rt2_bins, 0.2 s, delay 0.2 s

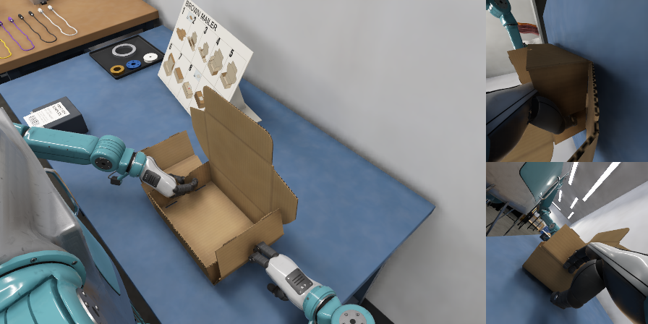R 380 -190 888, 3 59 -81, 5 80 59, 53, tips 15 13 124, 21 80 125, 4 81 125. L 422 138 840, 82 -5 -57, 6 100 0, 0, tips 16 -38 124, 21 -50 125, 2 -49 125. Base. Camera 120 -423 1597, 45 51 -73, 76 -65 0

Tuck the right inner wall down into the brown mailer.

0 129 138 135 123 129 128 113 128 128 128 128 128 128 129 128 127 128 128 128 128 128 128 255 128 128 128 128 128 128 128 128 128 128 128 128
